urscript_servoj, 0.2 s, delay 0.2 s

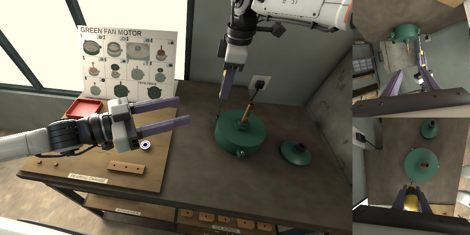R joints 108 -1 -125 46 -53 80 131, 593 -49 180, 0 -1 -100, -100 5 0, 29. L joints 26 68 -53 130 -157 -2 -145, 437 70 224, 54 -84 -6, 84 54 0, 60. Torso joints 367. Base. Head 12 49. Camera 146 17 534, 64 14 -75, 21 -98 0
servoj([1.8891, -0.0224, -2.1743, 0.7990, -0.9185, 1.3998, 2.2842]) # right
rq_move(197) # right
servoj([0.4514, 1.1928, -0.9262, 2.2719, -2.7339, -0.0401, -2.5226]) # left
rq_move(136) # left
set_torso([0.367])
set_base([0.000, 0.000, 0.0000])
set_head([0.2103, 0.8513])

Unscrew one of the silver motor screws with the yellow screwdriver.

servoj([1.8542, 0.0035, -2.0970, 0.8073, -0.9998, 1.4118, 1.6682]) # right
rq_move(255) # right
servoj([0.4536, 1.1923, -0.9280, 2.2711, -2.7338, -0.0398, -2.5222]) # left
set_base([0.000, 0.000, -0.0001])
